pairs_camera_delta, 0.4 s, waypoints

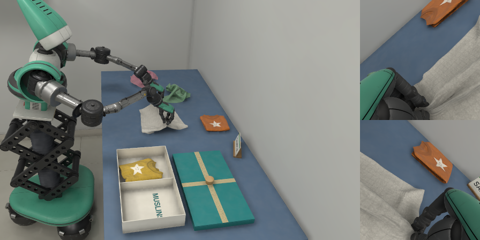R -77 4 1766, -7 85 52, 95 -10 29, 0, tips 13 37 125, 21 49 125, 8 53 126, -12 47 122, -27 49 110. L -136 -109 1947, -7 85 52, -98 4 -21, 0, tips 15 -40 125, 21 -52 126, 2 -48 125, -12 -47 122, -28 -50 110. Base. Camera 990, 7 -85 -52

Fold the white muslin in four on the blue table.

R: position x=+18 y=-36 z=-16 rotation rx=+0.5 ry=+1.3 rz=-0.9 thumb thumb_x=+8 thumb_y=+43 thumb_z=-24 index index_x=-3 index_y=-23 index_z=-12 middle middle_x=-4 middle_y=-14 middle_z=-7 ring ring_x=+0 ring_y=+1 ring_z=+0 little little_x=+0 little_y=+0 little_z=+0 | L: position x=+23 y=-36 z=-13 rotation rx=+0.5 ry=+0.7 rz=-1.0 thumb thumb_x=+6 thumb_y=-43 thumb_z=-25 index index_x=-3 index_y=+27 index_z=-13 middle middle_x=+3 middle_y=+10 middle_z=-6 ring ring_x=+0 ring_y=+0 ring_z=+0 little little_x=+0 little_y=+0 little_z=+0 | base forward=+0 left=+0 turn_left=+0.0
